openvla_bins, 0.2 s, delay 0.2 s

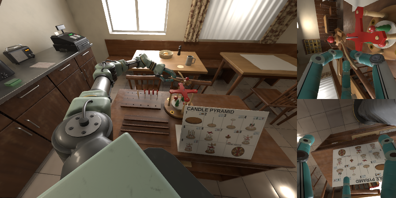R 418 183 206, 0 71 70, -67 -52 53, 142, tips 0 -82 147, 71 41 147, -71 41 147. L 175 -153 705, 88 45 14, -47 86 20, 19, tips 0 18 146, 15 -9 147, -15 -9 146. Base. Head 48 44. Camera 667, 0 -71 -70

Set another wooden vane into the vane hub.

128 128 128 128 128 128 255 128 128 128 128 128 128 128 128 128 135 122 134 143 128 141 34 128 128 128 128 128 128 128 128 128 128 128 128 128 128
